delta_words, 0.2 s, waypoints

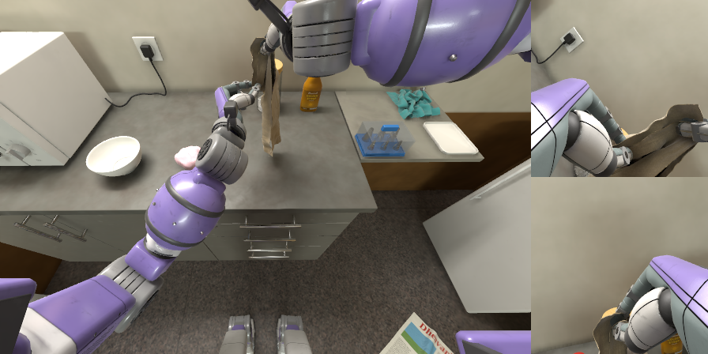R -3 172 455, -53 65 54, 44 -34 83, 0, tips 10 43 122, 17 52 124, 6 45 63, -10 43 56. L -27 249 437, 65 3 76, 76 0 -65, 0, tips 16 -40 123, 17 -54 124, 7 -45 62, -10 -43 56. Base. Head 0 54. Camera 1411, 0 81 58, 100 0 0

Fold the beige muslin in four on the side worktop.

R left 1 near 1 ccw 1t508527486i506472483m500499501r500499500 L left 5 up 1 near 1 tipnear 1 cw 1 tipleft 2t501485494i502516493m500500500r500500500 B500500500 E500500
